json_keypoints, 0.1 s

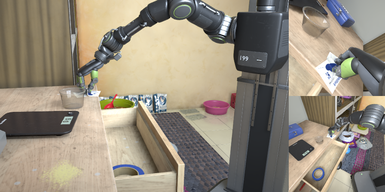R 507 -476 174, 1 -1 -100, 88 -48 1, 1, tips 17 43 111, 24 60 112, 6 62 113, -11 59 112, -28 60 99. Camera 1149 438 473, -70 -66 -28, -69 73 0
{"arm": {"points": [505.6, -475.3, 293.8, 497.4, -470.7, 173.7, 516.2, -481.1, 173.9], "thumb": [17.1, 43.4, 111.0], "index": [24.2, 60.3, 112.0], "middle": [6.3, 61.8, 113.1], "ring": [-11.3, 59.4, 111.6], "little": [-27.9, 59.7, 99.2]}}

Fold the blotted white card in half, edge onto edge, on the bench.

{"arm": {"points": [505.9, -476.0, 286.2, 497.4, -471.3, 166.2, 514.9, -481.0, 166.2], "thumb": [18.3, 50.4, 108.2], "index": [23.9, 55.4, 110.5], "middle": [6.3, 61.6, 113.3], "ring": [-11.3, 58.4, 111.5], "little": [-27.8, 59.6, 99.4]}}
